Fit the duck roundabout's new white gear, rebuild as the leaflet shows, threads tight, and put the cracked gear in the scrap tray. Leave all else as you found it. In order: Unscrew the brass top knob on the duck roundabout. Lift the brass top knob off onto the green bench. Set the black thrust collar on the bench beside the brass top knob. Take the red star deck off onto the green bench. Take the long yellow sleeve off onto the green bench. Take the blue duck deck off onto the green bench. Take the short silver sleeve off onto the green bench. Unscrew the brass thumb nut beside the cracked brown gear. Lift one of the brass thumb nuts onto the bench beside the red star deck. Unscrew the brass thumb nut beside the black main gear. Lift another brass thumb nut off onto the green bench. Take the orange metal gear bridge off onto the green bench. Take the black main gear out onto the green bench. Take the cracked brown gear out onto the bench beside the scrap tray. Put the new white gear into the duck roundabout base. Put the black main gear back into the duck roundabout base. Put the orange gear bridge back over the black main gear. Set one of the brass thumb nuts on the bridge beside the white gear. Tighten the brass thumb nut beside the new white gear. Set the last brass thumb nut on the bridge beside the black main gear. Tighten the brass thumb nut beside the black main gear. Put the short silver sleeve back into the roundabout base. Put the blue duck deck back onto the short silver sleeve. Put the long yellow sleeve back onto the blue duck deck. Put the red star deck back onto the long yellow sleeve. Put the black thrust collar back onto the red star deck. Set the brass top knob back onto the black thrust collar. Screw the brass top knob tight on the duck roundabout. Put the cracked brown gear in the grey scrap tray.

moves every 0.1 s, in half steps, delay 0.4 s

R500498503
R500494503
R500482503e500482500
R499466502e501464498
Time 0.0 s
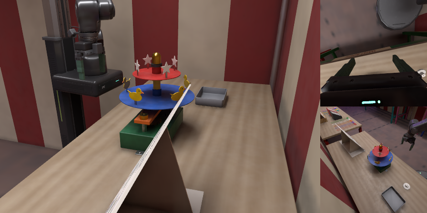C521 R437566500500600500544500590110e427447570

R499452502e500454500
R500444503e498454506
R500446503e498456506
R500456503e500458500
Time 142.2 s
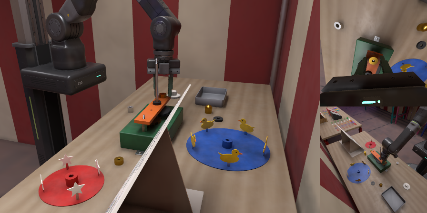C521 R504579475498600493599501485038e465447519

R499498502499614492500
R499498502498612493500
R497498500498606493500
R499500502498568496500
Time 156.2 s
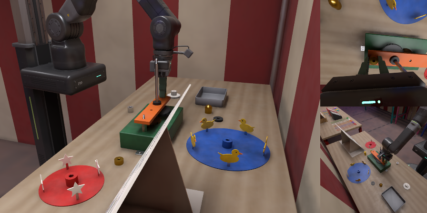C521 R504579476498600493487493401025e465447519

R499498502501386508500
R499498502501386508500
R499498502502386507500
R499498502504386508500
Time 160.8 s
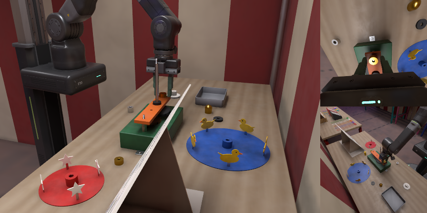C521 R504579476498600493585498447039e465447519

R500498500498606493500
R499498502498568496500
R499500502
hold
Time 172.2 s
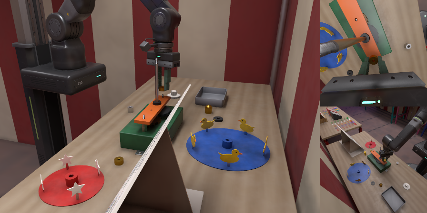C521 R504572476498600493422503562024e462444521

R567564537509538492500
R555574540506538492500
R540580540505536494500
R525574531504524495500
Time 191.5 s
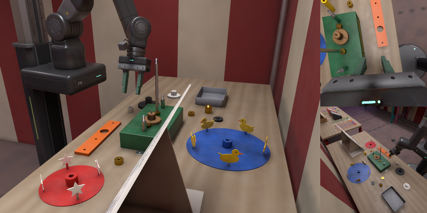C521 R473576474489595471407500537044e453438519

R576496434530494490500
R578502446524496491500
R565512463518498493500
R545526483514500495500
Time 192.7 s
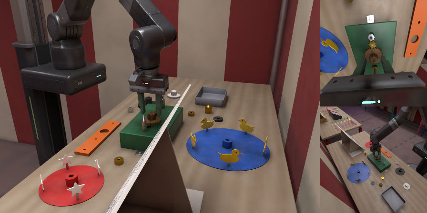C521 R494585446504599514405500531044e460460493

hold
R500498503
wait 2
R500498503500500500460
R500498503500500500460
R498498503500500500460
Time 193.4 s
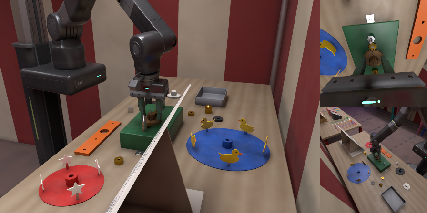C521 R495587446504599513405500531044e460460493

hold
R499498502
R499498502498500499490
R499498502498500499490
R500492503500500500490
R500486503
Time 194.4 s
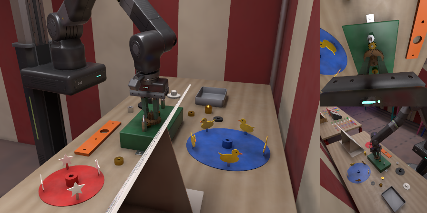C521 R495586446505599513405500531022e459459493

R500462503
R499482502
hold
hold
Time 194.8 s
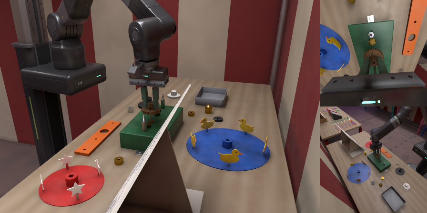C521 R494575447505599513405500531022e456453497

R512480497
R528458493503500500500
R544434488506500499500
R554422485507500498500
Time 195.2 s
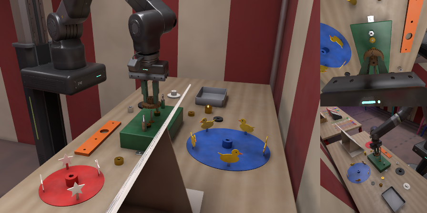C521 R494573446505599513405500531022e455452497

R559414484507500498500
R561412488507498498500
R562414504507494498500
R560424527507490498500
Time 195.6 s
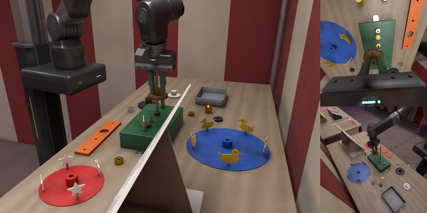C521 R503561444505599516405500531022e456452498

R553444559508482496500
R544466585507476498500
R529486601507474498500
R519502609506472499500
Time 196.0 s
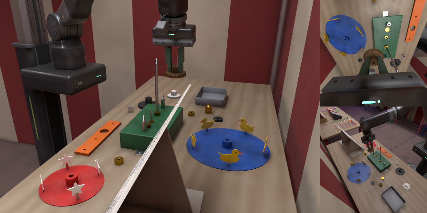C521 R516543444506598521404500527022e459453500

R513510610506472499500
R513512610504474501500
R512514608504474501500
R510520607504476501500
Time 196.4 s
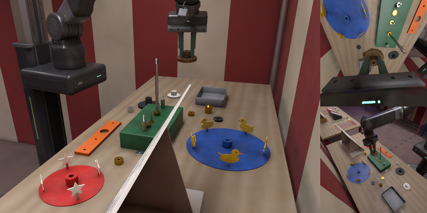C521 R523540464503596527400500509022e461448510

R508532603503482500500
R503546597500490500500
R497562585498502499500
R490576570494512498500
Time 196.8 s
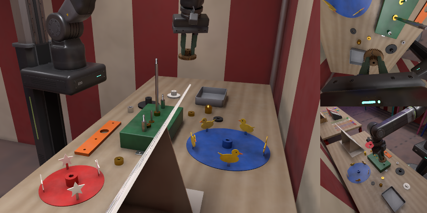C521 R526543487497595530401500490022e463444521

R486588552491520498500
R483596540488528499500
R480600530488534499500
R479600529487534500500
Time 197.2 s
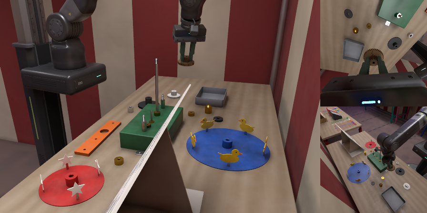C521 R526557505497596528401500489022e465444529

R478600526489534502500
R481598523489532502500
R486584515492522501500
R493568510494512501500
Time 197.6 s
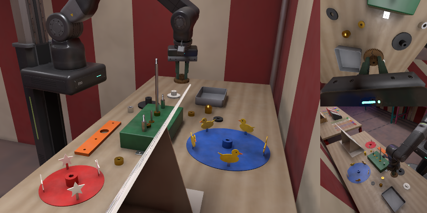C521 R522578512502598520401500512022e471448532

R495548504
R496534502
R497516500
hold
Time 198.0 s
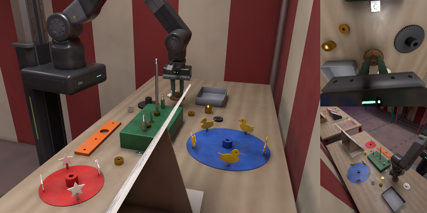C521 R520596516504599513404500529022e480457534

hold
hold
hold
R498500499
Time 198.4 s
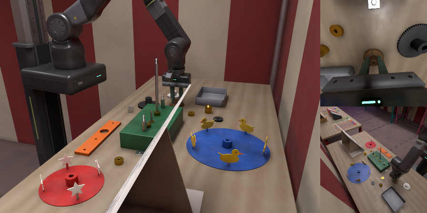C521 R520601516504599513404500529022e483460533

hold
hold
R498500499500500500522
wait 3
R497494500
R497474500
R498454503
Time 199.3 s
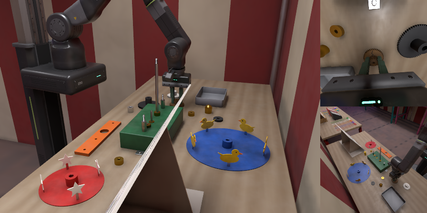C521 R520601516504599513404500529042e483460533

R498450513
R496460532500504500500
R490474560500512500500
R485486581500516500500
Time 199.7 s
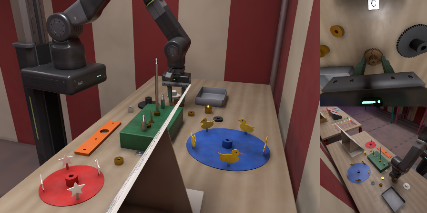C521 R520598516504599513404500529044e480457534

R487498595500506500500
R497504595500494500500
R501514576500490500500
R500518550501490498500
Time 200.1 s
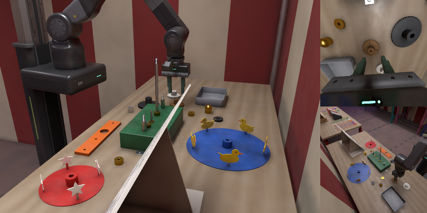C521 R518591525505599513406500534044e476451542

R498512523
R498502506
hold
hold
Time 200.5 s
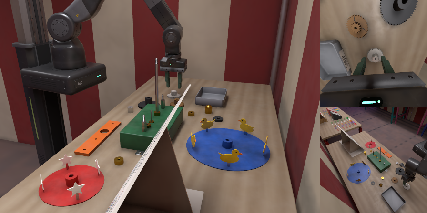C521 R518593542504599512405500532044e478451552

R498514499
R498528499
R500534500
R500530500
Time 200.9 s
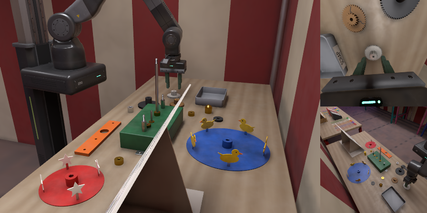C521 R518594544505599513405500530044e478452553

R498518499
hold
R498498499500500500500
R497498500
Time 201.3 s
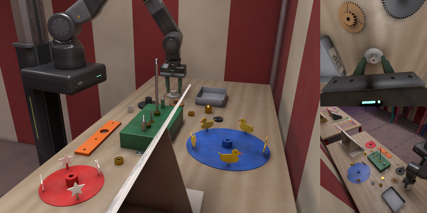C521 R518600544504599513405500530044e482456553

R497498500500500500460
R497498500500500500460
R498498499500500500460
hold
R498498499500500500477
hold
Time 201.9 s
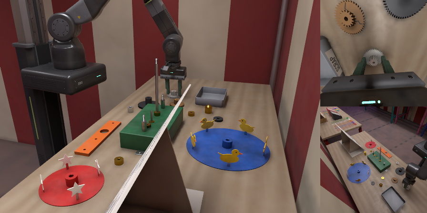C521 R518601544504599513405500530044e483457553

hold
R497492500
R497484500
R496468499
R491452496503500500500
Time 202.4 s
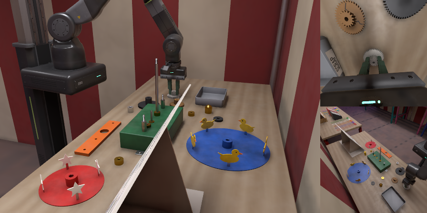C521 R518601544504599513405500530022e483457552

R471440486506504499500
R449434475507508498500
R436436455508510496500
R436444438507506498500
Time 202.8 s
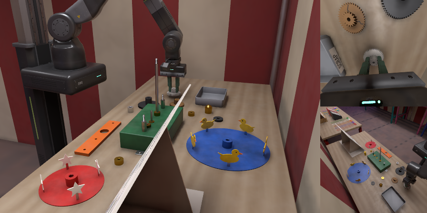C521 R517595544504599514405500530022e479452552

R445460417
R453474405
R458480399499498502500
R459482397496496502500
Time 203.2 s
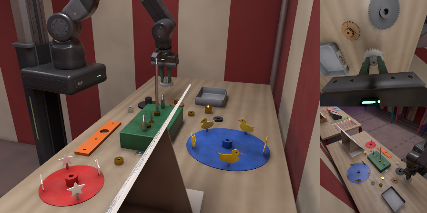C521 R506582535508598518407501536022e466441544

R458482399496496502500
R459482400496496502500
R461480399497496500500
R461480399497496500500
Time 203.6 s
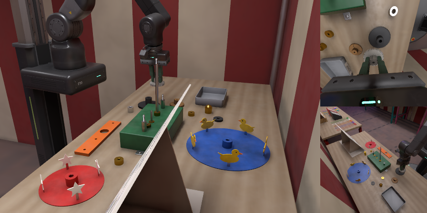C521 R497577514507598518406500534022e459438532

R458482399497496500500
R458482399496496502500
R459482400
R462482400497498500500
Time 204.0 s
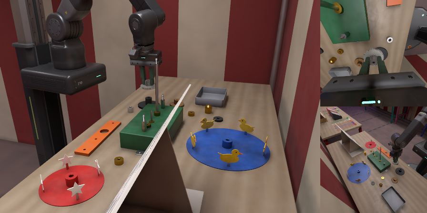C521 R488573492506598517405500532022e452437521

R472484400497496500500
R488486402497498500500
R523496412496500502500
R553504425497502500500
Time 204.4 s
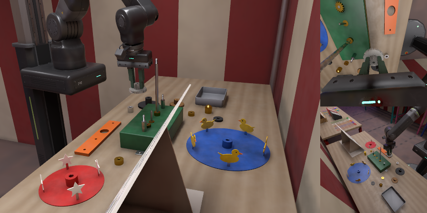C521 R480570471505599516404500529022e447438510

R570514445497504500500
R566518462
R546526482498502499500
R524532498
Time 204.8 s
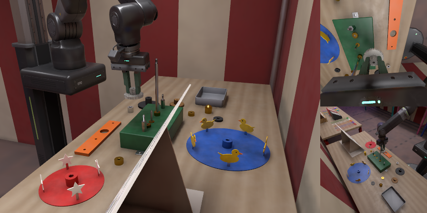C521 R484569451504599514404500529022e449445501

R508522503
hold
hold
hold
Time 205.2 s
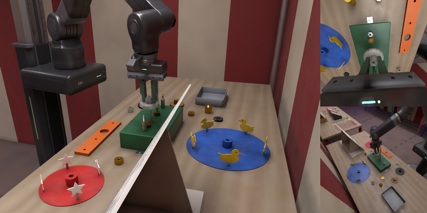C521 R494575446504599514405500531022e456453496

R500498503
hold
hold
R501498506
hold
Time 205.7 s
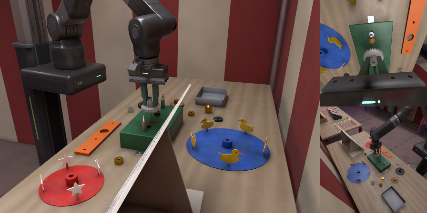C521 R494576446504599514405500531022e456454496

hold
hold
R499500502
R499504502
R499512502
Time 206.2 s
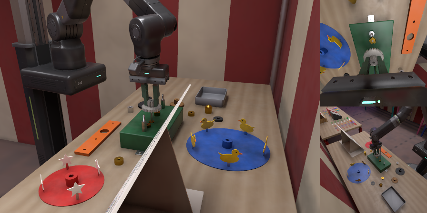C521 R495576447504599514405500531022e456454497

R499520502
R498524503
R499526502
R499526502
R499524502
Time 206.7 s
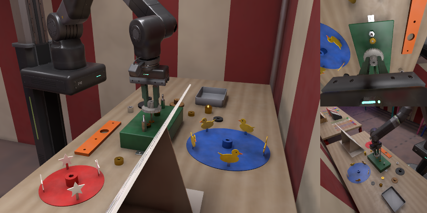C521 R495578447504599514405500531022e457455496

R499522502
R499520502
R500510503
hold
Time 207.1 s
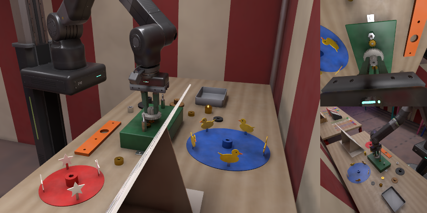C521 R495583447504599514405500531022e459458494

hold
hold
R499500502500500500522
hold
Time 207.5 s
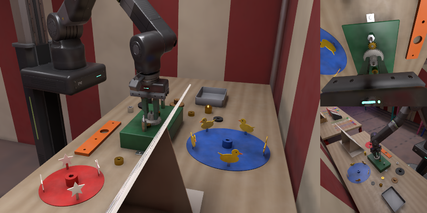C521 R495587447504599514405500531022e460460493

hold
hold
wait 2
R499484502
R499462502
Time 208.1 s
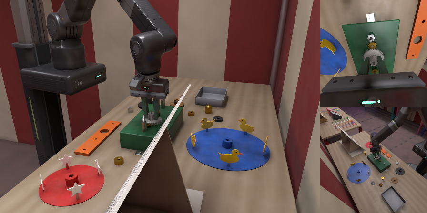C521 R495587447504599514405500531044e460460493

R496444499
R492436491
R479446495494498501506
R461470509488492503500
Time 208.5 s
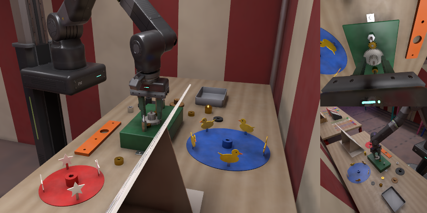C521 R495584446504599514405500531044e459458494

R441490529481488506500
R427500545475486507500
R428506564470486507500
R446508580466490509500
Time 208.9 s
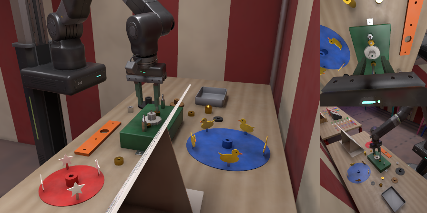C521 R490574446503599509404500528044e454450498

R472510589466496509500
R495510591468500506500
R506510589471502506500
R510510587471504506500
